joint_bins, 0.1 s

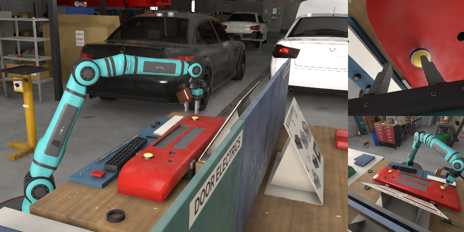R joints -49 20 76 0 84 151, 587 601 106, 0 1 -100, 98 -22 0, 56. Camera 1330 -1113 619, -43 86 -28, 89 45 2

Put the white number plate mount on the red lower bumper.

122 126 131 128 127 128 175
